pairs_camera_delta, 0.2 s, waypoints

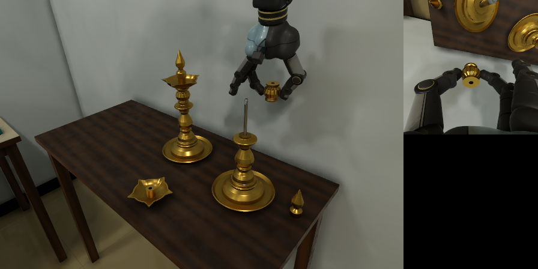R 180 -115 704, 17 73 67, -83 -26 49, 37, tips 0 -31 175, 30 98 176, 0 29 178, -30 102 174. Camera 522, -4 -86 -50

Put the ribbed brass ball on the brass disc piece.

position x=-22 y=-24 z=-37 rotation rx=+0.1 ry=+6.0 rz=+4.1 grip=-14 thumb thumb_x=+0 thumb_y=+20 thumb_z=-7 index index_x=+0 index_y=+0 index_z=+0 middle middle_x=+0 middle_y=-32 middle_z=-13 ring ring_x=+0 ring_y=+6 ring_z=-4
